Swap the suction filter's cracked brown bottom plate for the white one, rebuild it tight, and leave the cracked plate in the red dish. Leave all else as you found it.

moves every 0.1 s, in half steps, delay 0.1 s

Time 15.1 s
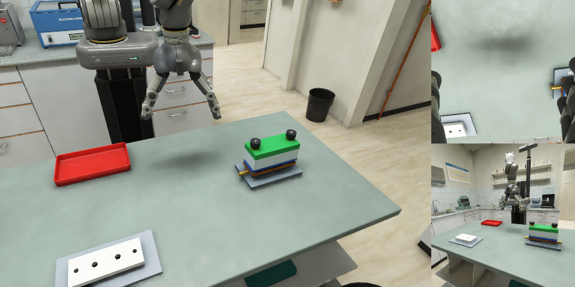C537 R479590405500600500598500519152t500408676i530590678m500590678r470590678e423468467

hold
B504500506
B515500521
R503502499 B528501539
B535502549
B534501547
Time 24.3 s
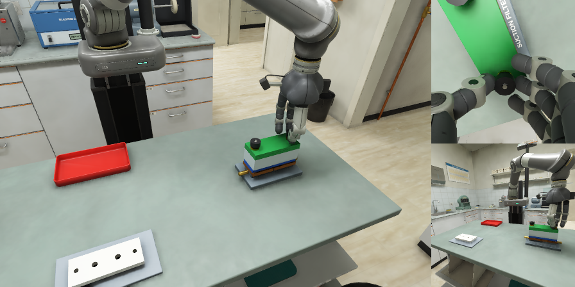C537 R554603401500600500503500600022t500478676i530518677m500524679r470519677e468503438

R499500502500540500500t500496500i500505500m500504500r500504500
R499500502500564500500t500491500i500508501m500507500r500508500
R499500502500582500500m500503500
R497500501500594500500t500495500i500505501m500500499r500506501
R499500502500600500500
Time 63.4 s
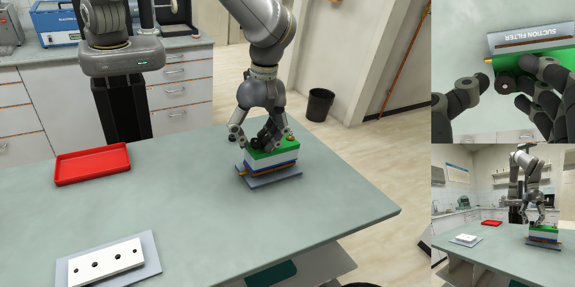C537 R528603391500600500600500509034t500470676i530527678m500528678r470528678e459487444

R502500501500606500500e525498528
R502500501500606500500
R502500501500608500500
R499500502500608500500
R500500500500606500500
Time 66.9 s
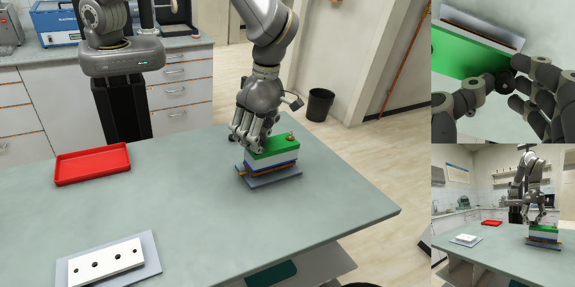C537 R529603391500600500432500427022t500478676i530518678m500524678r470519677e475490462

R496500500500392500500r500502500
R497500501501394498500t500501500
R497500501501394498500t500504499m500495499r500499500
R498500499500392500500t500507498i500498499m500494498r500498499
R498500499500392500500t500509497i500497499m500492498r500497499
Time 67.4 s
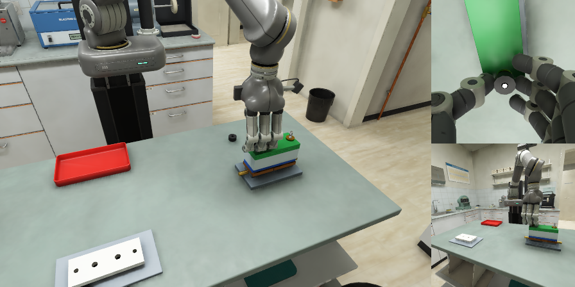C537 R528603391500600500529500404023t500478676i530519677m500524678r470520678e468487454

R498498499500394500500
R498498499500394500500t500507498
R499500497500392500500t500506498
R499500497500392500500t500505498i500501500m500494498e486502480
R501498498500394500500t500504499r500501501
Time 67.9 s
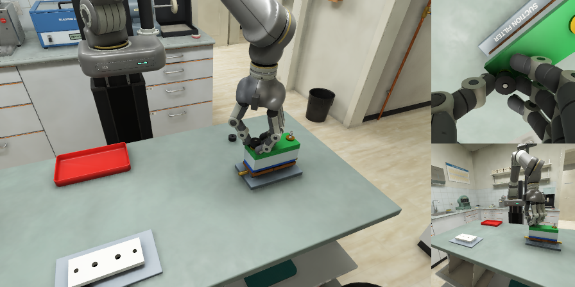C537 R528603391500600500597500476022t500479675i530517677m500524678r470518677e461487447

R501500498499394502500t500503499i500501501
R501500498500394500500
R500500500500392500500
R500500500500392500500i500501500
R500500500500394500500t500503499m500495499r500501500
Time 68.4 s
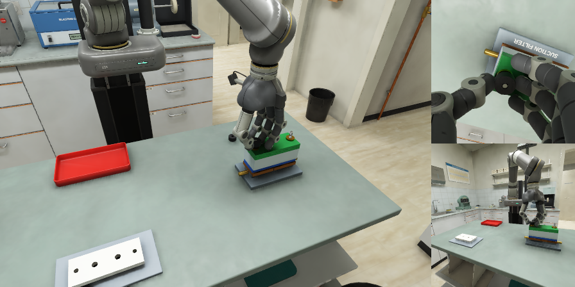C537 R528603391500600500570500571022t500478676i530518677m500524678r470519678e456488441

R500500500500404500500
R502498501500416500500t500502499m500496499
R502500501500436500500t500501500m500499500r500499500
R500500500500458500500t500499500m500501500r500501500
R499500502500494500500t500498500i500502500m500502500r500502500
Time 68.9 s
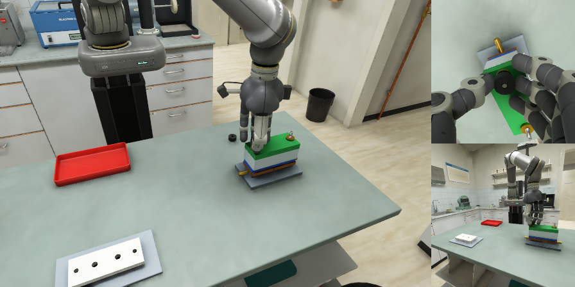C537 R528603390501600500500500600023t500477676i530519677m500524678r470519678e452490436

R499500502500528500500t500497500i500504500m500504500r500504500
R499500502500556500500t500496500i500505500m500505500r500505500
R500500500500576500500t500494500i500507501r500506501
R498500499500592500500m500501500
R498498499500602500500i500504501r500504500
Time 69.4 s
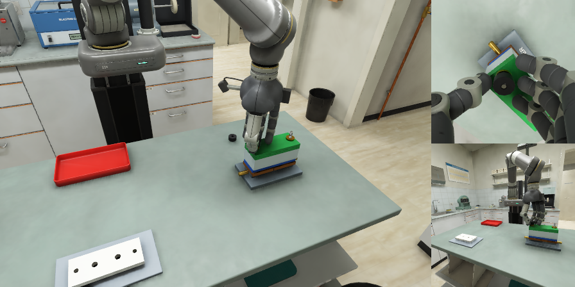C537 R528603391500600500543500590034t500472676i530525678m500529679r470525678e454489438

R497498501500608500500
R499498502500608500500
R499500502502606501500i500501500
R499500502500606500500
R499500502500608500500
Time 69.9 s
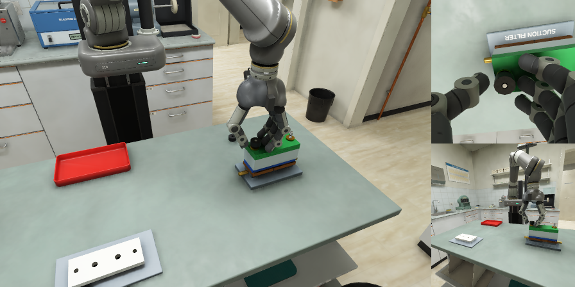C537 R528603391500600500600500510035t500470676i530527678m500529678r470528678e459487444

R501500503500608500500
R502500501500606500500
R500500500500606500500
R500498500500608500500
R501500503500608500500e526504531
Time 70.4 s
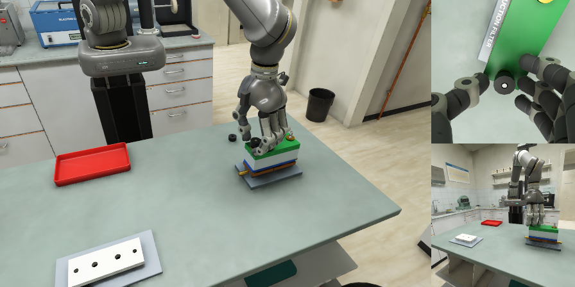C537 R528603391500600500559500419035t500470676i530528678m500529678r470528678e464487451

R502500501500606500500
R502500501500606500500
R500500500500606500500
R500500500500608500500
R501500498500608500500
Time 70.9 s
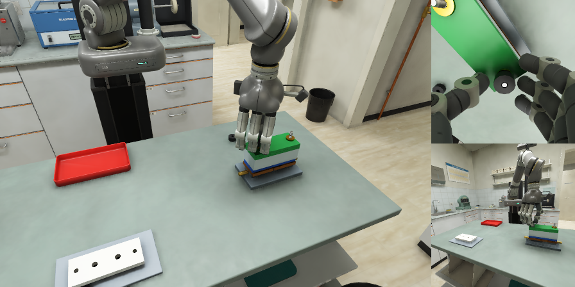C537 R528603391500600500460500408035t500470676i530528678m500529678r470528678e471489458

R501500498500606500500
R501500498499606502500
R501500498499606502500
R500500500500606500500
R498500499500606500500
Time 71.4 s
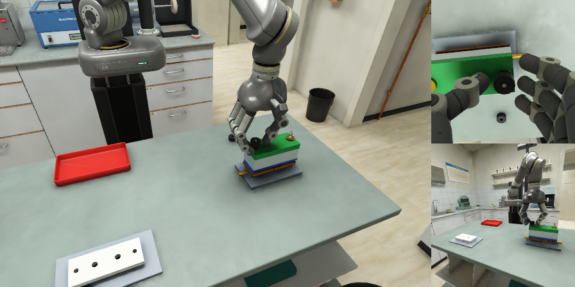C537 R529603391500600500401500487035t500470676i530528678m500529678r470528678e478492465

R498500499500596500500
R500500500500582500500t500505500i500495500m500495500r500496500
R498500499500564500500m500494500r500495500
R498500499499544502500t500505500i500494500m500494500
R498500499499524502500t500505500i500495500m500494500r500495500
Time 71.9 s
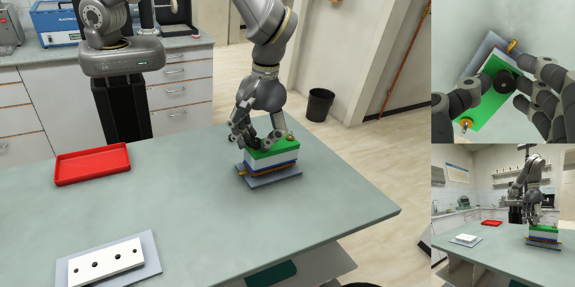C537 R528603391500600500421500561028t500473676i530524678m500525678r470525678e484497471

Rt500502499i500498499m500498499r500499500
R500500500t500510497i500496499m500494498r500496499
Rt500516493i500493497m500490496r500493497
R500500500500496500500t500516494
R499500502500482500500i500494498m500489496r500494498
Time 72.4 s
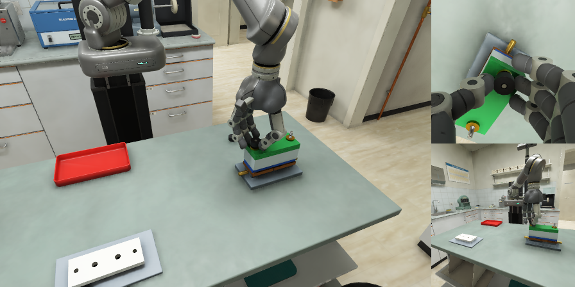C537 R529603391500600500425500566022t500478675i530517677m500523678r470518676e485498472

R499498502500464500500t500512496r500498500
R499498502501442498500i500499500m500489497
R498498503501424498500t500510497r500501501
R498498503500408500500t500509497i500501501m500489497
R496498502500396500500t500508498i500502501m500490498r500502501
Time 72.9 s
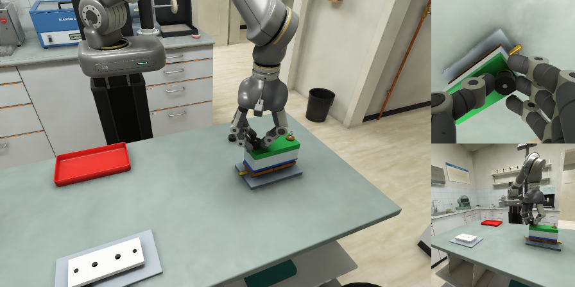C537 R529603391500600500402500521021t500479675i530513675m500524678r470516676e482495468

R496498502500392500500t500507498i500502501m500492498
R496498502500392500500t500506498i500502501m500493498r500502501
R496500502500390500500t500505498i500503500m500494498r500502500
R496500502500390500500t500503499i500503501r500503501
R497500501500392500500t500502499m500494499e478488478
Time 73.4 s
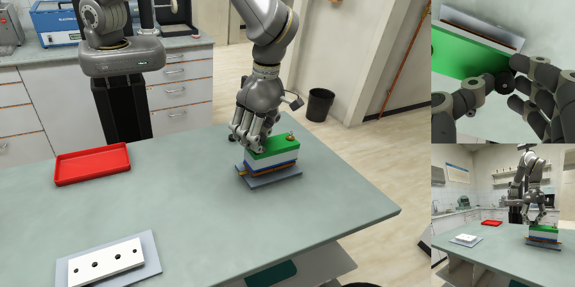C537 R529603391500600500432499427022t500478675i530516677m500524679r470518677e475490462

R497500501501392498500t500503499m500493498
R496500500500390500500t500504499
R496500500500392500500t500505499i500499500m500492498r500499500
R496500500502394501500
R497500498502392501500
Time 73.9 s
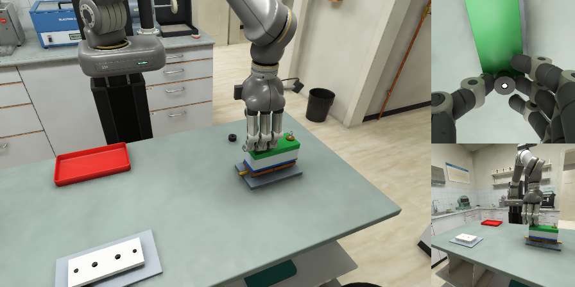C537 R528603391500600500528500404022t500478676i530518677m500524679r470519677e468487455

R497500498500392500500
R498500499500394500500t500503499m500493499
R498500499500394500500t500502499i500501500m500494498r500501500
R499500497500392500500
R499500497500392500500t500501499m500494498r500502500
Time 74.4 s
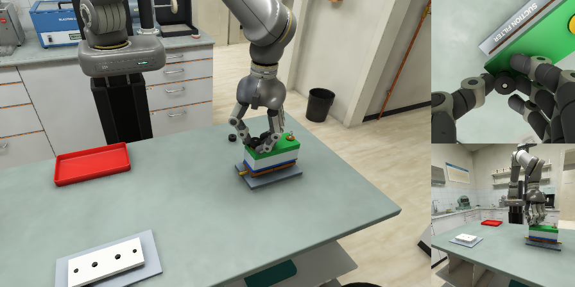C537 R528603391500600500597500475023t500478676i530517677m500524679r470519677e461487448

R498500499500394500500
R499500497500394500500t500504499m500493498r500499500
R501500498500392500500t500507498i500498500m500492498
R500500500500392500500t500508497i500497499m500491497r500497499
R500500500500394500500
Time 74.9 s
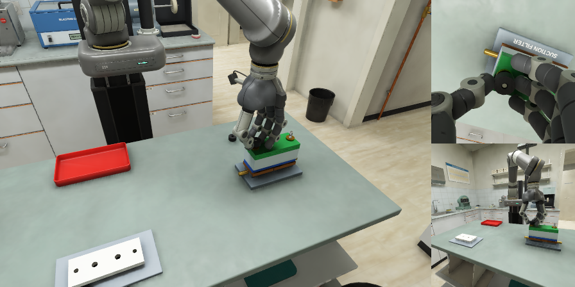C537 R528603391501600500570500571022t500478675i530517677m500524679r470519677e456488441

R500500500499404502500t500506498i500499500m500492498e492508486
R500498500499416502500t500504499m500494499r500500501
R502498501500436500500t500501500m500498500r500500501
R500500500500458500500t500499500i500501500m500501500r500501500
R500500500500494500500t500498500i500503500m500502500r500503500
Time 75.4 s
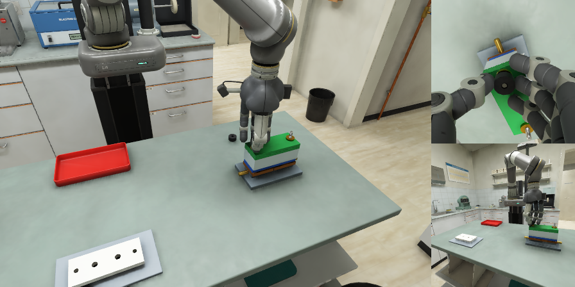C537 R528603390500600500500500600023t500478676i530516677m500524679r470518677e452490436

R499500502500528500500t500497500i500504500m500503500r500504500
R499500502500556500500t500496500i500505500m500504500r500506500
R499500502500576500500t500494500i500509501r500507501
R498500499500592500500m500501499
R498498499500602500500i500506501
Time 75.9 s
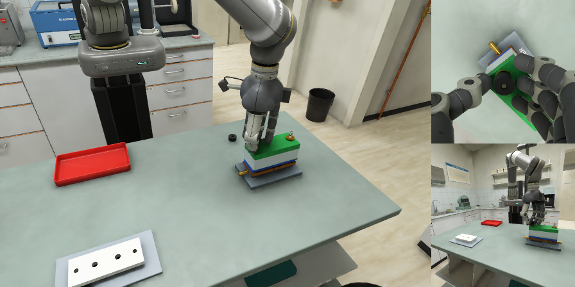C537 R528603391500600500543500590033t500473676i530523677m500529679r470525678e454489438

R500498500500608500500r500502500
R499500502500608500500i500502500
R499500502500608500500
R499500502500606500500r500501500
R499500502500606500500
